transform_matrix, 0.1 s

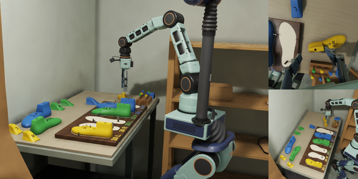R 521 -67 117, 0 0 -100, 68 -73 0, 89. Base. Camera -554 1397 507, 55 -81 -22, -82 -57 3
matrix: 0.729 0.684 -0.001 0.521 0.684 -0.729 -0.001 -0.067 -0.001 0.000 -1.000 0.117; gripper: 0.089
base: 0.000 0.000 0.000

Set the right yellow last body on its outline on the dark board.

matrix: 0.767 0.642 0.005 0.528 0.642 -0.767 -0.007 -0.075 -0.001 0.009 -1.000 0.117
